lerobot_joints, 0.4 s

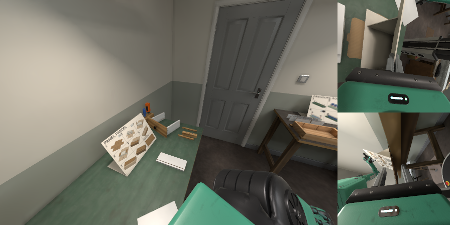R joints -42 38 -8 91 147 -67 -51, 198 -268 2, 41 91 0, 0 0 -100, 44. L joints -2 75 -11 134 106 -81 -19, 306 281 260, -28 -53 -80, -80 -33 50, 3. Torso joints 750. Base. Head -46 30. Camera 115 -64 787, 61 -62 -50, -72 -70 0
{"right_j1.pos": -42.2, "right_j2.pos": 37.8, "right_j3.pos": -8.4, "right_j4.pos": 90.9, "right_j5.pos": 146.6, "right_j6.pos": -66.9, "right_j7.pos": -51.4, "right_grip.pos": 40, "left_j1.pos": -1.7, "left_j2.pos": 75.3, "left_j3.pos": -10.5, "left_j4.pos": 133.6, "left_j5.pos": 106.4, "left_j6.pos": -81.5, "left_j7.pos": -19.1, "left_grip.pos": 3, "t1.pos": 750.4, "forward.pos": 0.0, "left.pos": 0.0, "turn_left.pos": 0.0, "pan.pos": -45.7, "tilt.pos": 29.9}

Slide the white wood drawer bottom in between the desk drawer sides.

{"right_j1.pos": -41.2, "right_j2.pos": 35.7, "right_j3.pos": -8.6, "right_j4.pos": 92.2, "right_j5.pos": 143.8, "right_j6.pos": -65.0, "right_j7.pos": -49.5, "right_grip.pos": 40, "left_j1.pos": -1.7, "left_j2.pos": 75.3, "left_j3.pos": -10.6, "left_j4.pos": 133.4, "left_j5.pos": 106.7, "left_j6.pos": -81.6, "left_j7.pos": -19.2, "left_grip.pos": 0, "t1.pos": 751.1, "forward.pos": 0.0, "left.pos": 0.2, "turn_left.pos": 0.0, "pan.pos": -45.6, "tilt.pos": 29.9}
